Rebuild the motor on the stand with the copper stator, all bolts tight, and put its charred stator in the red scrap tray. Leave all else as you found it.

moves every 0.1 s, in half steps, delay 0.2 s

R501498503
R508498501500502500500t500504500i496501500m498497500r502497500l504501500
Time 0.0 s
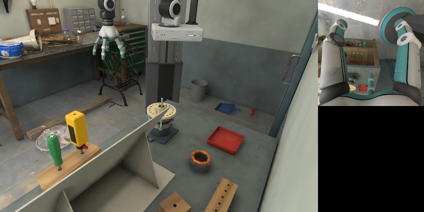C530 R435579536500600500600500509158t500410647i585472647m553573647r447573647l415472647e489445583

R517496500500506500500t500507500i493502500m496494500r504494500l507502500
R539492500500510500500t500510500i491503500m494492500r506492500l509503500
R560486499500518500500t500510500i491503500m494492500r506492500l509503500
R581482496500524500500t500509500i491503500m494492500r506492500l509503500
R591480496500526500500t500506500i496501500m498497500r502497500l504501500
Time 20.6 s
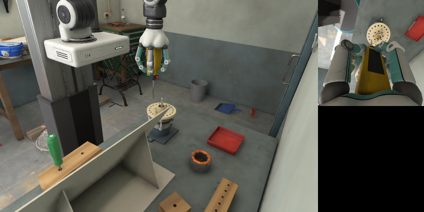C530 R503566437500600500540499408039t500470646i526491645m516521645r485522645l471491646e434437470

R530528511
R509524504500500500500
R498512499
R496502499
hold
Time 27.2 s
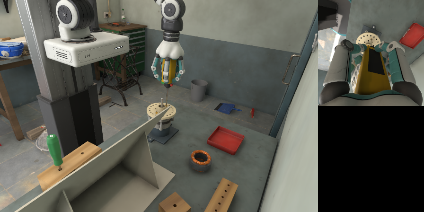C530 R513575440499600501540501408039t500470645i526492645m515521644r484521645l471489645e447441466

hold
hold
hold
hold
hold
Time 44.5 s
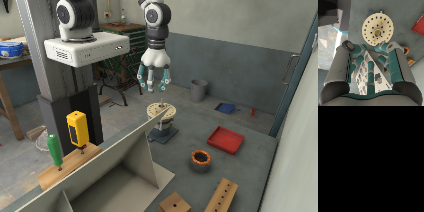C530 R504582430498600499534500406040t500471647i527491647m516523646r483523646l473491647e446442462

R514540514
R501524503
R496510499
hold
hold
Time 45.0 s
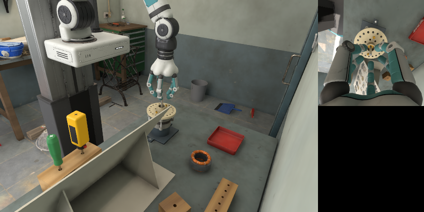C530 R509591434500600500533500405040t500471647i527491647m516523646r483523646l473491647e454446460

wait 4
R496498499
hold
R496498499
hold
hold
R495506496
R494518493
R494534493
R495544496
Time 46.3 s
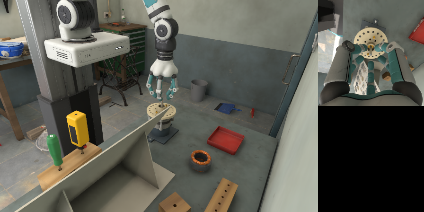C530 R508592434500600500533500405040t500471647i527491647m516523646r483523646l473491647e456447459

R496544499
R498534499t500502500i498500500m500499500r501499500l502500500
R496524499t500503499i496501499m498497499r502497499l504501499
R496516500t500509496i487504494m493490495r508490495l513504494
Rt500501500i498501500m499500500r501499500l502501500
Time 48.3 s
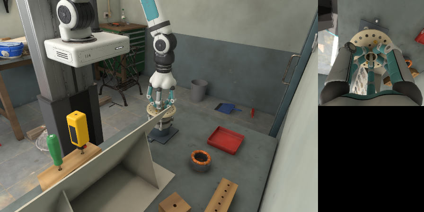C530 R508602433500600500533500405026t500478645i520493644m512517644r489516644l480494644e462451455

hold
R497486501501500498500
R497468501
R496442500
R496426500
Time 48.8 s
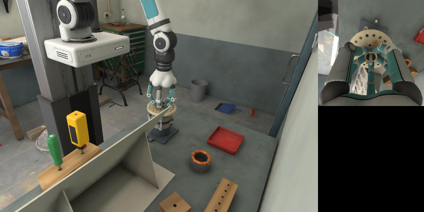C530 R508599433501600500533500405026t500478645i520493644m512517644r488516644l480494644e459449456

R499428502
R502444507
R506464519
R510480536
R517496562
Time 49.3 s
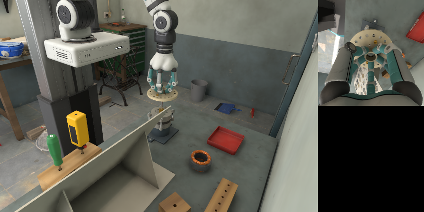C530 R509583435501600500533500405026t500478645i520493644m512517644r488516644l480494644e449443463

R523512581502502501500
R526528591
R527540592
R525552586501502498500i474511482m486478484r514478484l527505483
R523562579
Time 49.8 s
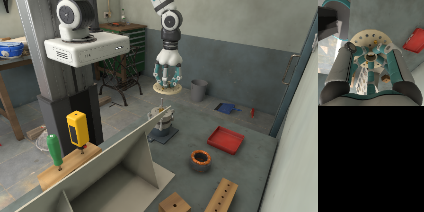C530 R516588456500600500532500405026t500478645i520493644m512517644r488516644l480494644e455445469

R521572570503502499500
R517582562
R513590550
R509594540
R505592526
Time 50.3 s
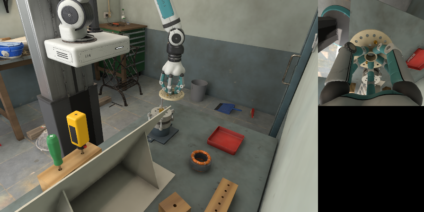C530 R522609474500600500530500405026t500478645i520493644m512517644r488516644l480493645e474456476

R503586514
R499564504
R497538501
R496516500
hold
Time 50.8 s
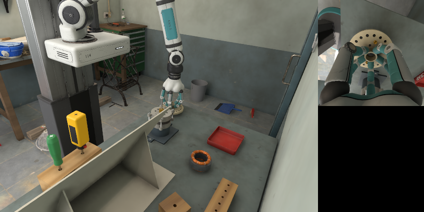C530 R523629478500600501530501405026t500478645i520493644m512517644r488516644l480493645e487471478

R498498499
hold
hold
hold
R496504499499498502500
R496510499m487478484r516479483l527506482
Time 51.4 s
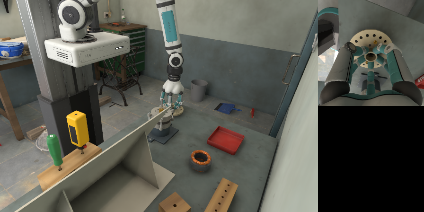C530 R523630478500600501530501405026t500478645i520493644m512517644r488516644l480493645e487471478

R498512499501498503500
R498510499
hold
R498500499
hold
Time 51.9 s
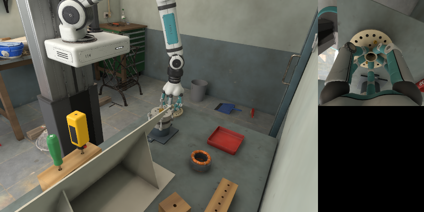C530 R523632478498600501532502405026t500478645i520493644m512517644r488516644l480493644e489474478

hold
Rt500519488i472511480m485476482r516478482l529507480
Rt500516492i477509486m488481487r513482487l524505486
R498496499t500505497i492503496m496493496r505493496l509502496
Rt500499500i501500500m500500501r500501500l500500501
R496498499m500501500l499500500
Rm500501500r500501500
Rt500500499i500500499m500500499r500500499l500500499
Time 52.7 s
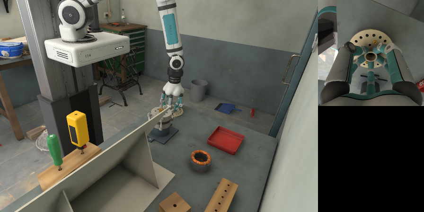C530 R523632478499600501532502405029t500476645i522492645m513518645r487517645l478493646e489474478

Rt500498499i502500499m501501499r499501499l498499499
Rm502502499r499502499
Rt500498500i502500500
Rt500499501m501502501r498502501l498499501
Rt500498502i503499502m502503502r497503502l497499502
Rt500498501i503499502m502503502r497504502l496499501
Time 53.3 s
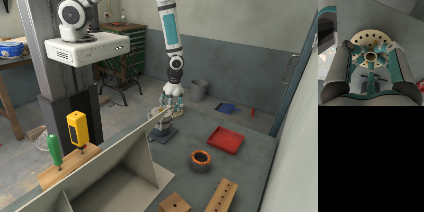C530 R523632478499600501532502405036t500473645i524492644m515521644r485520644l476492645e489474477

R498498499t500498501i503499502r498503502l497499501
Rm501502501
Rt500499501r499501501
R498496499i501500500m501501501
R498486499t500499500l499500500
R496470499t500498500i502499500m501501500r499501500l498499500
R493444495t500495500i505498500m503504500r497504500l495498500
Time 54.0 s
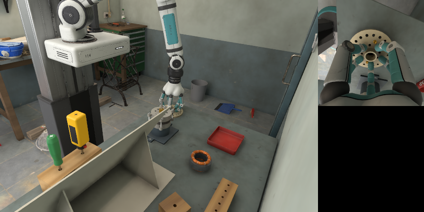C530 R523631478499600501532502405043t500470647i528491647m517524647r483524647l472491646e488473477

R488422487500498500500t500492500i508497500m505507500r495507500l492497500
R476412472t500492500i509497500m505507500r495508500l492497500
R463414456500498500500i506498500m504505500
R454422446r498503500
R449430438500498500500
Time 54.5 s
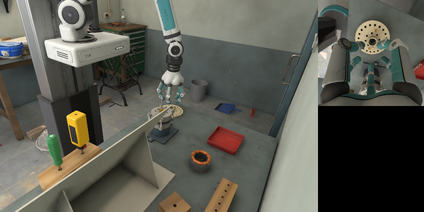C530 R519612473499600501533501406061t500461647i537488647m523531647r477531647l464488646e475457474

R444436434l499500500
R443440431497496501500
R441446429
R442450427499498502500
R440452426499496502500
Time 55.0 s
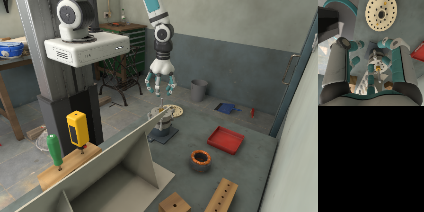C530 R504595455500600501535501406064t500460647i538487647m524532647r477532647l462487646e455445467

R438454425
R437456423
R437458423500496500500
R435460422
R436462420497496501500
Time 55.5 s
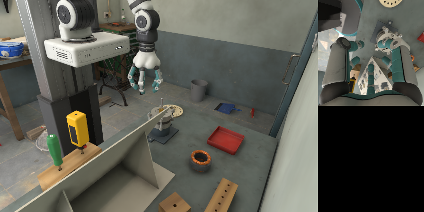C530 R488583435500600501538501408064t500460647i538487647m524532647r477532647l462487646e437438465

R436464420
R436466420497498501500
R437470418497496501500
R435472418
R435472418499496502500
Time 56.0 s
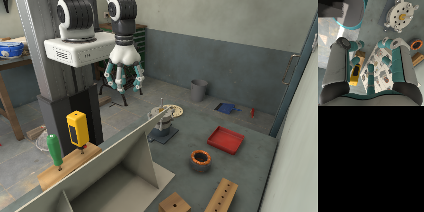C530 R471574414500600501541501409064t500460647i538487647m524532647r477532647l462487646e426436466

R436474416
R436480416499496502500
R434484415
R434490415497498501500
R436496420497496501500
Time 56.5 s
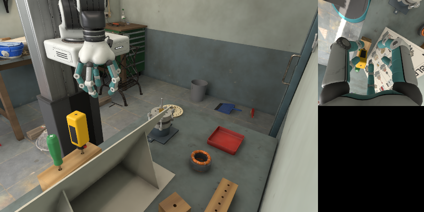C530 R454568393500600501544501410064t500460647i538487647m524532647r477532647l462487646e423437461

R448510433
R461522449
R478530473
R493528491
R498516499
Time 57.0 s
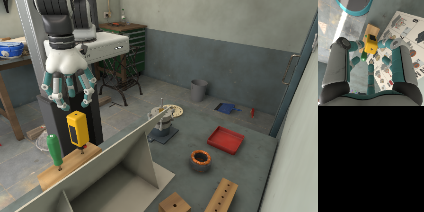C530 R441571377500600501545501411064t500460647i538487647m524532647r477532647l462487646e423440450

hold
hold
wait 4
R501500503
hold
hold
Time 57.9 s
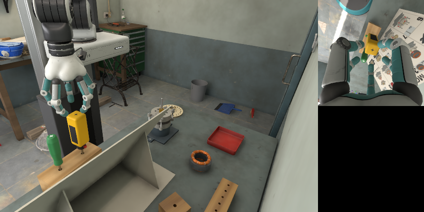C530 R441574377500600500545500411064t500460647i538487647m524532647r477532647l462487646e423440448

hold
R504510501
R508528501501500503500
R506552500
R502572501
R497586501
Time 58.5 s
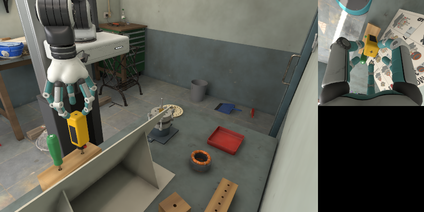C530 R443578377498600501545501411064t500460647i538487647m524532647r477532647l462487646e425443443

R496586500
R497574501
R497560503t500502500i498501500m499499500r501498500l501501500
R499540504t500503499i496501499m498497499r502497499l503501499
R499524504t500508498i490504497m493491497r506491497l510503497
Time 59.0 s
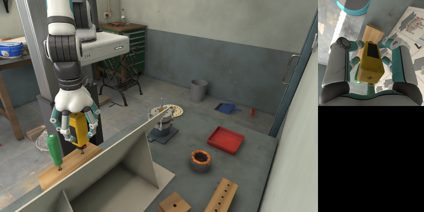C530 R443600377498600501545502411064t500460647i538488647m524532647r477532647l462488646e429452428

R499510502t500501500i499501500m499499500r501499500l501500500
Rt500498501i502499501m501502501r499502501
Rt500496501l497499502
R499500502t500499501i498500501m499498501r501498501
Ri493502500m496494500r504494500
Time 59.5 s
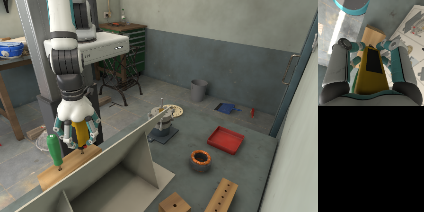C530 R443604377498600501545501411057t500463647i534489646m521529646r479529646l465488646e430453426

Rt500501500i490504500m494491500r506491500
Ri489504500m493491500r507491500
Rt500514495i486505493m491488493r509488493l518506493
Rt500526488i473509482m484478482r518476481l534511483
Rt500533483i464512471m479472473r524468470l541514474
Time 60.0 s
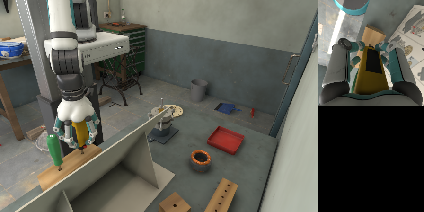C530 R443604377498600500545501411045t500463647i526491647m516521647r483523648l463488647e430453426

Rt500530484m480472475l538513476
hold
Ri466512474
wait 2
R500486500
R500470500t500529484r523469473l536514477
R500442500
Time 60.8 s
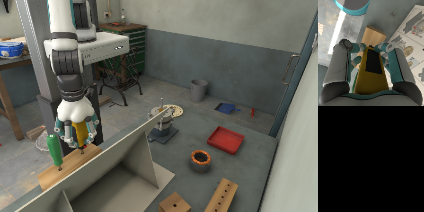C530 R442605378498600501545502411040t500467646i525492645m514520644r484523646l469489645e430453426

R500422500
R502412501
R507414505
R523426517
R544438531i466513474l535515477
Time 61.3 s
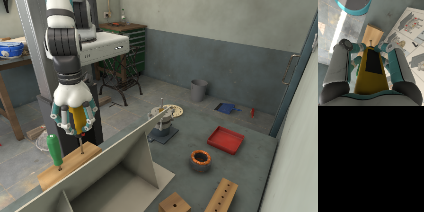C530 R443588377498600501545501411041t500468646i525492645m515520644r484523646l469490645e427444440

R563450543
R575458550
R581466552501500498500
R580470554
R582474554
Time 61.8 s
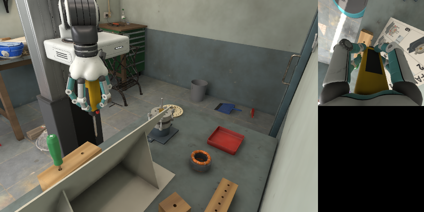C530 R458574387498600500545501411041t500468646i525492645m515520644r484523646l469490645e428439453

R581478556
R582482554
R584486555501500498500
R584490555
R584492555
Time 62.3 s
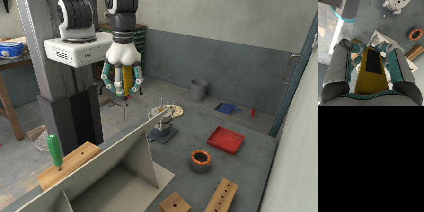C530 R481569402498600500545501411041t500468646i525492645m515520644r484523646l469490645e432438460

R584498555501500496500
R581506552i466514474r524469472l535515476
R567518544
R549526534
R525530518
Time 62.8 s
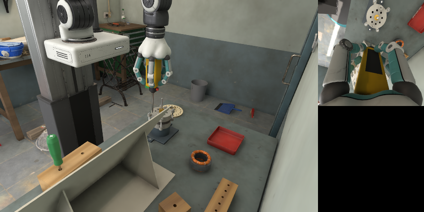C530 R503569416499600500545500411041t500468645i525492645m515520644r484523646l469490645e441440460

R507524505
R498512499
hold
hold
hold
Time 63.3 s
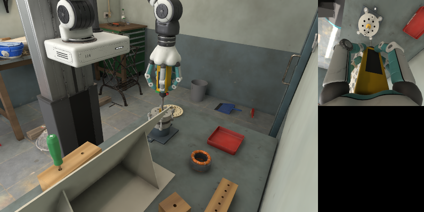C530 R509575420500600500545501411041t500468645i525492645m515520644r484523646l469490645e446442459

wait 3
R496496499
Rt501528484i466515474m479471475l534516477
hold
R496498499
hold
hold
R497504501499500502500
R497512501501500503500
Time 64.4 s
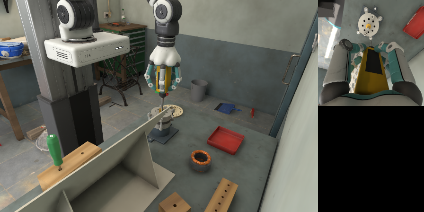C530 R508576419500600501545501411041t500468645i525492645m515520644r484523646l469491645e446443459

R499514502
R498510499
R496512500
R496514499
R496514499
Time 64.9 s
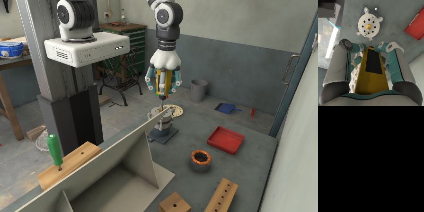C530 R509579420498600501545502411041t500468645i525492645m515520644r484523646l469490645e449444457

Rt500529484i465511474m480472475r522468473l537512475
hold
hold
hold
hold
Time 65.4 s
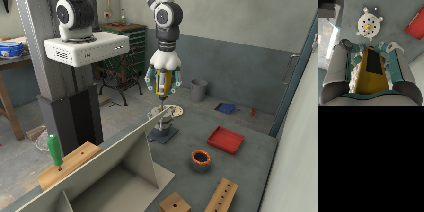C530 R509579420499600501544502410040t500468645i525492645m514520644r484522646l470489645e449444457

hold
hold
hold
hold
hold
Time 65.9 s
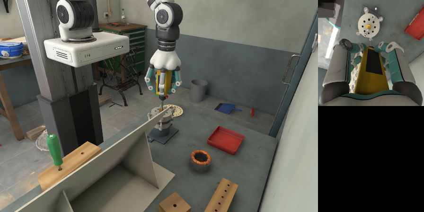C530 R509579420499600501545502411040t500468645i525492645m515520644r484523646l470489645e449444457

hold
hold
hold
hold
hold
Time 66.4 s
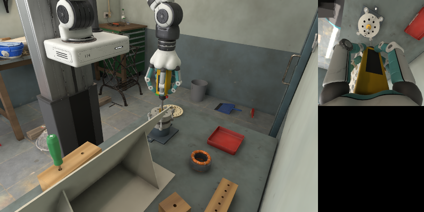C530 R509578420499600501545502411040t500468645i525492645m515520644r484523646l470489645e449444457

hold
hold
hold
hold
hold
